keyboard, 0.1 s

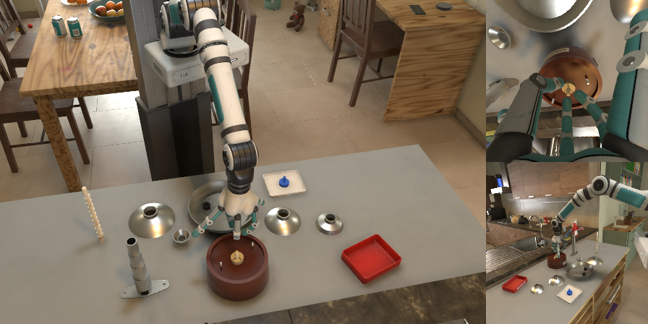R -21 946 775, -5 100 -8, 58 -4 -81, 26, tips 0 -21 147, 113 -37 129, 13 17 147, -12 17 147, -111 -36 131. Base. Camera 1096, 0 67 74, 100 0 0

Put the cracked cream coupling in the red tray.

> s13 i1 e5 l1
